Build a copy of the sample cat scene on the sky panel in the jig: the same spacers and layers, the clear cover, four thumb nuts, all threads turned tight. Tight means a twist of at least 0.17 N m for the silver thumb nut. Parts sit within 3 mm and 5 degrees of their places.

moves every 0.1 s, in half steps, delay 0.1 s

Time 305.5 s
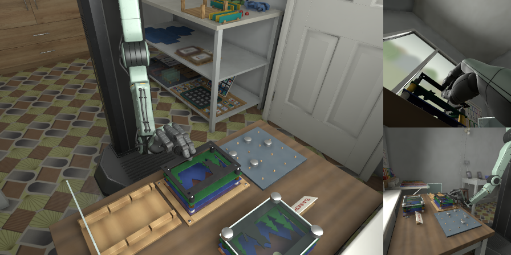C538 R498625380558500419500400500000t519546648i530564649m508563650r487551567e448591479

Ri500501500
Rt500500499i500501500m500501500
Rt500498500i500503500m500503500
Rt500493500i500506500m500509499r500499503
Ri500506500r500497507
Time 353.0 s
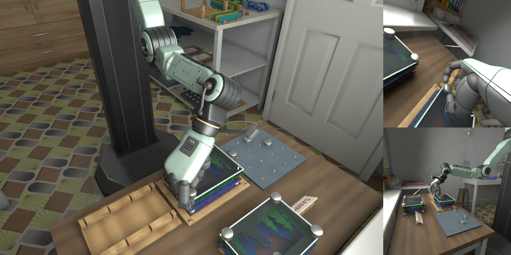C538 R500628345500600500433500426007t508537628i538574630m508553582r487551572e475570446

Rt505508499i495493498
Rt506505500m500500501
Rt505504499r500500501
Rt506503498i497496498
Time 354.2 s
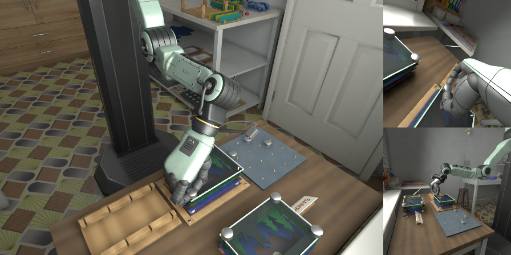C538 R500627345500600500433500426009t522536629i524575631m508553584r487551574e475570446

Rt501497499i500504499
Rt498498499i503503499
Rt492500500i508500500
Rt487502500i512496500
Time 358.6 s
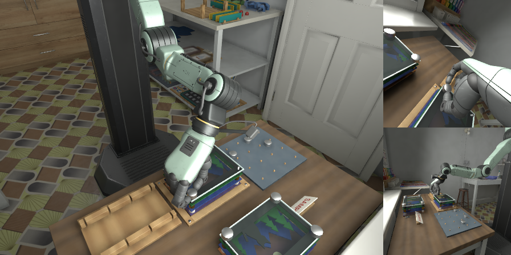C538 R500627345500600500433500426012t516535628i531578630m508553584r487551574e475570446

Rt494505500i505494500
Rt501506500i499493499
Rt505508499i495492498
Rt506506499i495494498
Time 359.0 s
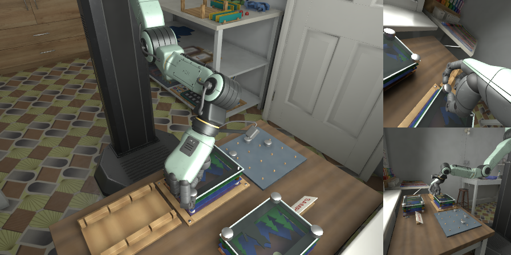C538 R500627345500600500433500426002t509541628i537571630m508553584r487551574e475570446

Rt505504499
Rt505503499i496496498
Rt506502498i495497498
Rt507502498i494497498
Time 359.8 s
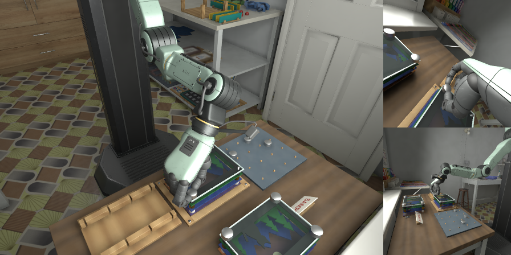C538 R500627345500600500432500426007t518537629i528575631m508553584r487551574e475570446

Rt504499500i497500500
Rt502498500i499502500
Rt501497500i500504500
Rt499498499i503503499
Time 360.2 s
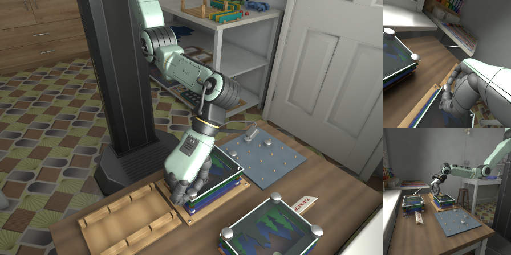C538 R500627345500600500433500426011t522535629i524577631m508553584r487551574e475570446

Rt493500499i507501499
Rt488502500i511497500
Rt487504500i512495500
Rt491504500i507494500
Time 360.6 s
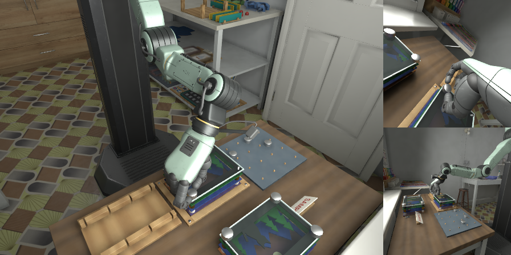C538 R500627345500600500433500426011t513535628i534577630m508553584r487551574e475570446

Rt498506499i501494499
Rt503507499i496493499
Rt505508499i495493499
Rt505504500
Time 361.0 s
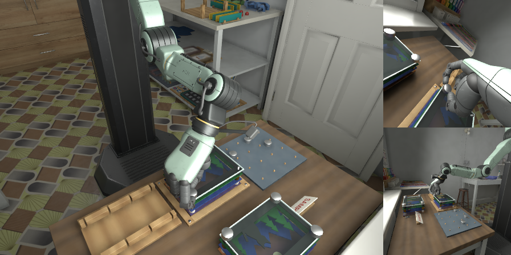C538 R500627345500600500433500426001t509541628i536571630m508553584r487551574e475570446

Rt506503499i497496498
Rt507502498i496496497
Rt508502498i495497497
Rt508502498i494497497
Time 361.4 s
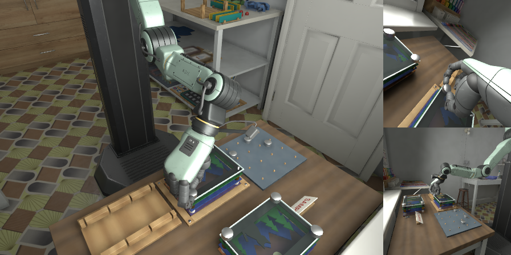C538 R500627345500600500432500426003t512540628i534572631m508553584r487551574e475570446

Rt508503498i494496497
Rt508504498i494496498
Rt507504498i495495498
Rt506505498
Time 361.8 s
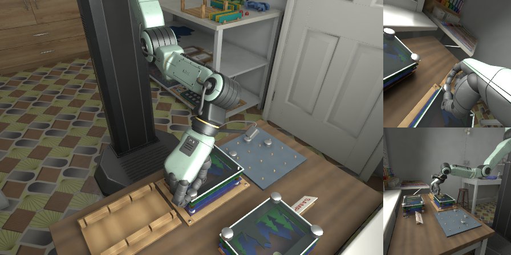C538 R500627345500600500433500426008t519537629i526575631m508553584r487551574e475570446

Rt503499499i499501499
Rt502498499i500504499
Rt500498499
Rt496499500i505502500
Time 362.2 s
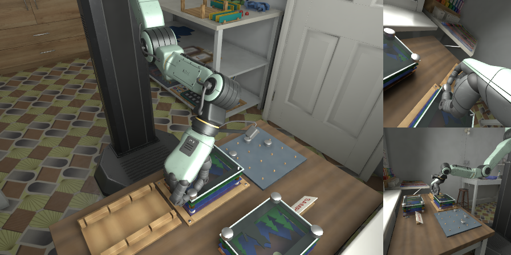C538 R500628345500600500433500426011t523535628i524578630m508553584r487551574e475570446

R500500500t490500500i510499500
Rt486502500i512496500
Rt489504500i509494500
Rt495505500i504494500
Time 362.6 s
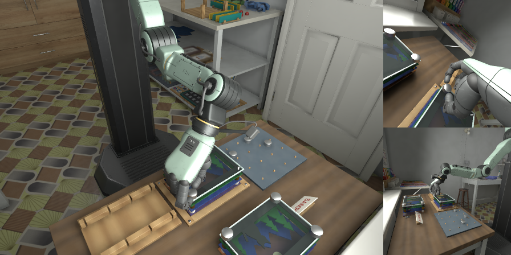C538 R500628345500600500433500426010t511536628i536576630m508553584r487551574e475570446

Rt502507500i499493499
Rt505508499i496492498
Rt505505499i495494498
Rt505503499
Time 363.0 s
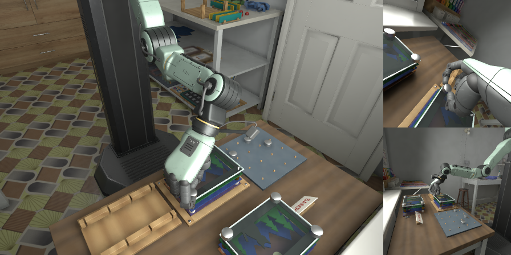C538 R500627345500600500432500426001t510542628i537570630m508553584r487551574e475570446

Rt505503499i495496498
Rt507503498i495496497
Rt508503498i494497497
Rt509503498i494496497
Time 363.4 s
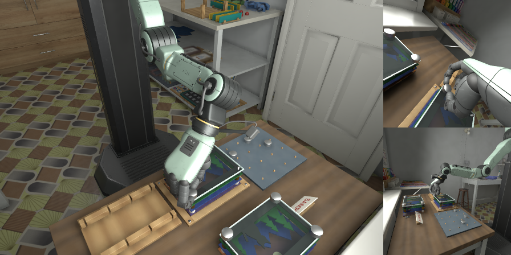C538 R500627345500600500433500426004t513539629i533573631m508553584r487551574e475570446

Rt508503498i494496497
Rt507504498i495495498
Rt506505498i496495498
Rt503499499i498500499
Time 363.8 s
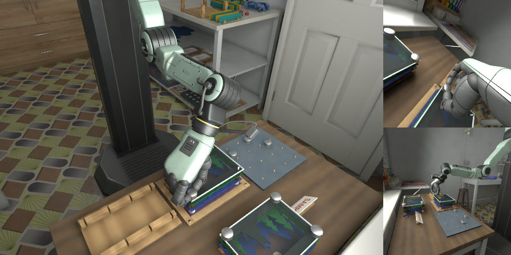C538 R500628345500600500433500426008t521537629i526575631m508553584r487551574e475570446

Rt502498499i499503499
Rt501497499i500504499
Rt497498500i503503500
Rt492500500i508500500
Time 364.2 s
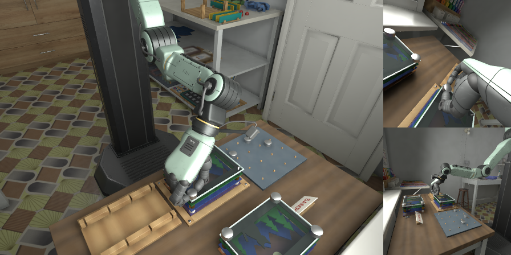C538 R500628345500600500433500426013t523534628i524579630m508553584r487551574e475570446

Rt487502500i512496500
Rt487504500i511494500
Rt493505500i506494500
Rt500506500i500494499
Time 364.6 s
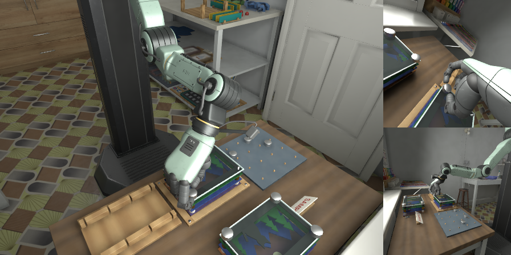C538 R500628345500600500433500426008t508537628i537575630m508553584r487551574e475570446

Rt504508499i496493498
Rt505507499i495493498
Rt505504499i496495498
Rt505503499i496496498
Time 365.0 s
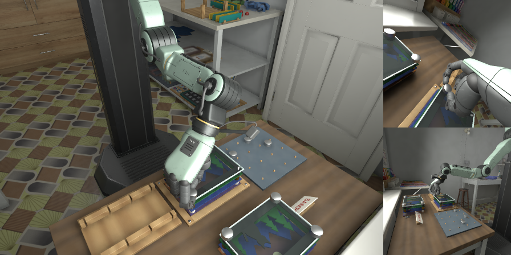C538 R500627345500600500433500426001t510542629i536571630m508553584r487551574e475570446

Rt506502498i495496497
Rt507502498i494496497
Rt508503498i494496497
Rt508503498i494496497
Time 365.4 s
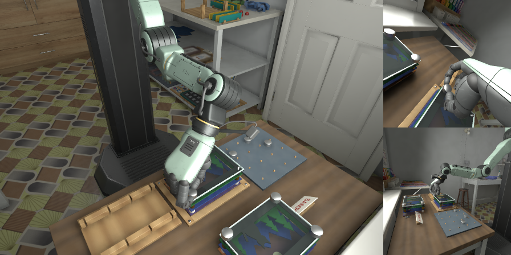C538 R500627345500600500433500426006t514538629i532574631m508553584r487551574e475570446

Rt508504498i495495498
Rt507504498i496495498
Rt506505498
Rt503499499i499502499
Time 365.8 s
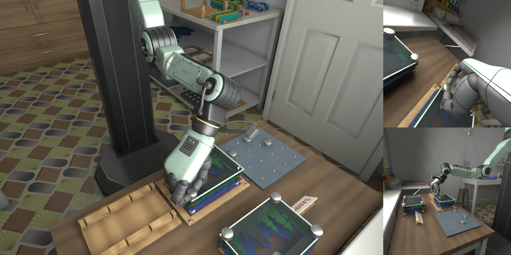C538 R500628345500600500432500426008t521537629i524575631m508553584r487551574e475570446

Rt501497499i500504499
Rt499498500i501504500
Rt494499500i506501500
Rt489501500i511498500
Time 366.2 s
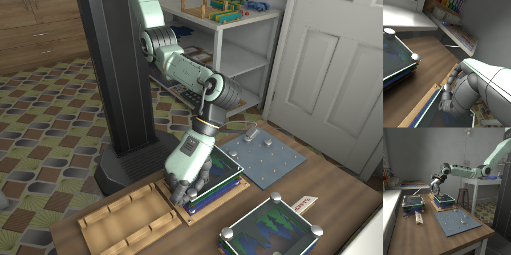C538 R500628345500600500433500426013t522534628i525579630m508553584r487551574e475570446

Rt487503500i513495500
Rt490504500i508494500
Rt497506500i502494500
Rt503507499i497493498
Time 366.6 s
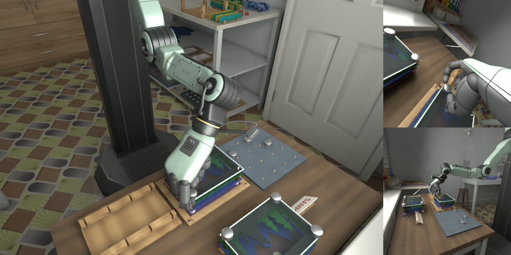C538 R500628345500600500433500426007t508537628i538574630m508553584r487551574e475570446

Rt505508499i495493498
Rt505505499
Rt505503499
Rt506502499i496496498
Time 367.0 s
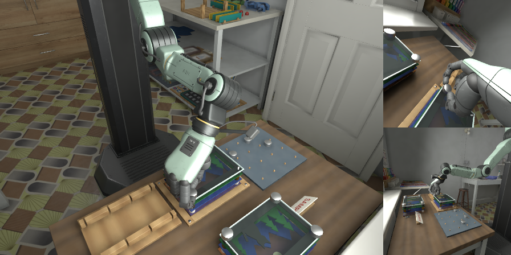C538 R500627345500600500433500426001t510542629i536571631m508553584r487551574e475570446

Rt507502498i495497497
Rt508502498i494497497
Rt508503498i493497497
Rt508504498i494496498
